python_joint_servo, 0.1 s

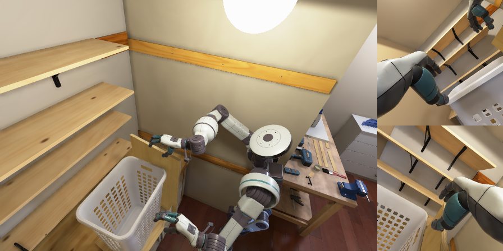R joints 139 -5 -84 84 49 -91 84, 669 338 1549, 59 4 -81, 81 4 59, 75, tips 21 10 153, 30 106 155, 6 106 155. L joints 38 38 60 128 63 -77 -16, 466 645 1437, 88 16 -46, -47 5 -88, 76, tips 21 -10 153, 30 -106 155, 6 -106 154. Torso joints 523. Camera 279 963 2312, 26 -75 -62, -92 -38 8
right.servo_j([2.430, -0.085, -1.458, 1.461, 0.861, -1.580, 1.468])
right.gripper.move(0.075)
right.move_thumb(0.021, 0.010, 0.153)
right.move_index(0.030, 0.106, 0.155)
right.move_middle(0.006, 0.106, 0.155)
left.servo_j([0.658, 0.670, 1.047, 2.229, 1.095, -1.348, -0.277])
left.gripper.move(0.076)
left.move_thumb(0.021, -0.010, 0.153)
left.move_index(0.030, -0.106, 0.155)
left.move_middle(0.006, -0.106, 0.154)
torso.move(0.523)

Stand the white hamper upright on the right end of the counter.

right.servo_j([2.403, -0.117, -1.490, 1.553, 0.796, -1.595, 1.565])
right.gripper.move(0.076)
right.move_thumb(0.022, 0.010, 0.153)
left.servo_j([0.699, 0.693, 0.924, 2.130, 0.992, -1.292, -0.240])
torso.move(0.525)
